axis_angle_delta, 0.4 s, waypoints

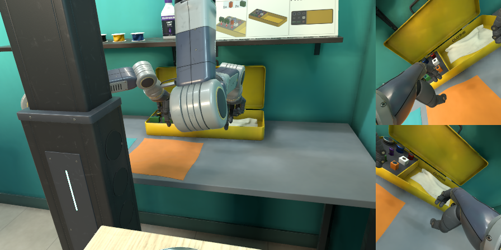R 345 -246 98, 5 7 -100, 100 0 5, 41, tips 15 19 124, 24 75 126, 6 75 125, -10 40 66, -21 39 59. L 347 -35 99, 5 -7 -100, -100 1 -6, 41, tips 15 -19 124, 24 -75 126, 7 -75 125, -10 -40 66, -21 -39 59. Base. Camera -551 -370 480, 88 27 -39, 26 -96 -6

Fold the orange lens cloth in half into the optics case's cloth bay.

right position: -10.7 11.2 -3.9; rotation: 0.12 0.76 -0.64 2.3; gripper: 4.2; thumb: 0.0 -0.1 0.0; index: 0.0 0.2 0.0; middle: 0.0 0.2 0.0; ring: 0.0 0.0 0.0; little: 0.0 0.0 0.0
left position: -10.3 11.0 -4.0; rotation: 0.04 0.86 -0.52 2.3; gripper: 4.3; thumb: 0.0 0.0 0.0; index: 0.0 -0.1 0.0; middle: 0.0 -0.1 0.0; ring: 0.0 0.0 0.0; little: 0.0 0.0 0.0
base: 0.0 0.0 0.0
